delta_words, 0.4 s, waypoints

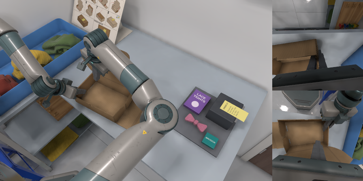R -201 683 580, -20 96 18, -72 -27 64, 0. L -298 795 586, 29 82 50, -86 0 51, 8. Base. Camera 828, -2 81 59, 100 3 0

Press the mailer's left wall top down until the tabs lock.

R left 70 down 24 away 57 tipaway 5 ccw 10 tipleft 1 L right 0 tipaway 0 close 8 B500500500
